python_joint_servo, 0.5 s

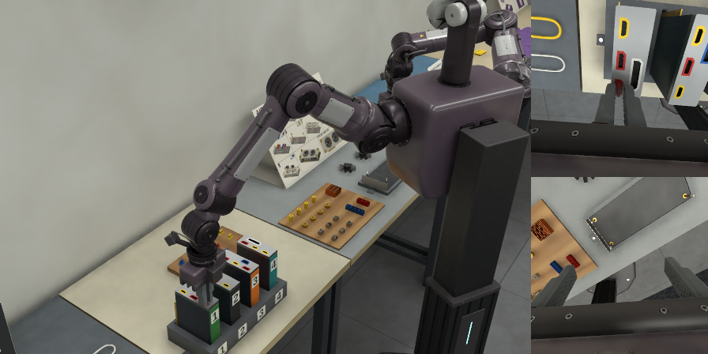R joints 112 36 -115 104 -74 14 156, 476 -158 239, 0 0 -100, 0 -100 0, 110. L joints 19 131 -102 94 -11 34 -76, 14 687 182, 0 0 -100, 47 -88 1, 10. Torso joints 846. Base. Camera -1050 1032 1221, 77 -36 -53, -42 -91 0
right.servo_j([1.947, 0.628, -2.011, 1.808, -1.294, 0.244, 2.717])
right.gripper.move(0.110)
left.servo_j([0.325, 2.279, -1.781, 1.648, -0.192, 0.593, -1.324])
left.gripper.move(0.010)
torso.move(0.846)
base.move(0.000, 0.000, 0.000)

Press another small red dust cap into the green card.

right.servo_j([1.945, 0.626, -2.012, 1.806, -1.293, 0.243, 2.718])
left.servo_j([0.321, 2.352, -1.533, 1.777, -0.406, 0.549, -1.015])
